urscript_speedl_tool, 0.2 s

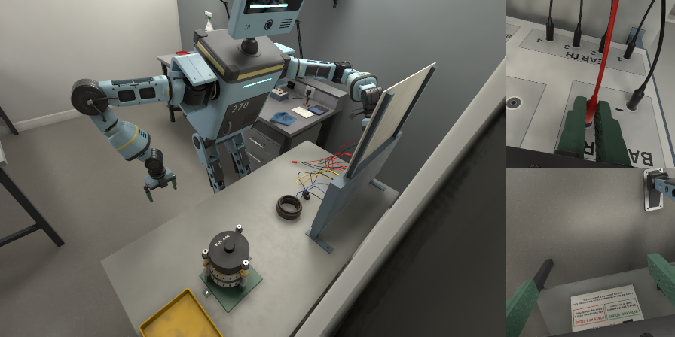R -353 845 744, 1 100 2, 71 -2 70, 110. L 595 558 865, 30 90 -32, 72 1 69, 11. Base. Camera 1563, 6 66 75, 100 -9 0

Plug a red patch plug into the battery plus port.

speedl(in_tool([0.000, 0.000, 0.000, 0.00, 0.00, 0.00]), a=5) # right
rq_move(0) # right
speedl(in_tool([0.000, 0.000, 0.000, 0.00, 0.00, 0.00]), a=5) # left
rq_move(255) # left
set_base([0.000, 0.000, 0.00])
